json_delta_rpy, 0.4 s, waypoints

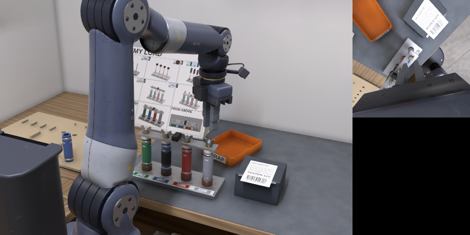R 425 -97 202, 0 0 -100, -57 -82 0, 18. Camera -504 -400 652, 84 36 -41, 40 -92 1

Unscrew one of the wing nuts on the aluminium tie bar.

{"arm": {"position": {"x": 0.9, "y": 0.3, "z": -9.9}, "rotation": {"roll": 0.4, "pitch": 0.0, "yaw": -32.9}}}
